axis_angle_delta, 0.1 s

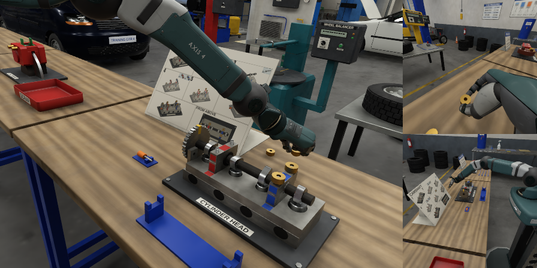R 668 -536 911, 57 9 -81, 15 -99 0, 11, tips 15 29 124, 16 65 125, 6 43 64. Base. Camera -38 -678 1279, 76 48 -45, 56 -82 7

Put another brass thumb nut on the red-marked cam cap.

position: -2.4 1.4 3.1; rotation: 0.07 -0.02 -1.00 0.5; gripper: 0.0; thumb: 0.1 0.8 -0.2; index: 0.1 -0.6 -0.2; middle: 0.0 0.1 -0.1
base: 0.0 0.0 0.0
